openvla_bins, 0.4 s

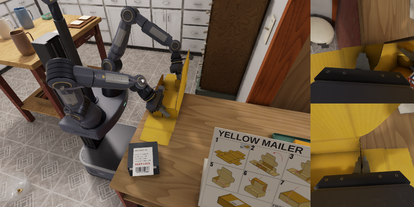R 62 53 911, 65 65 39, -28 68 -67, 3. L 149 -114 1083, 16 98 15, -45 20 -87, 0. Base. Camera 710, -5 -71 -70

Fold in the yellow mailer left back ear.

128 128 128 128 128 128 1 115 154 101 180 126 96 0 128 128 128
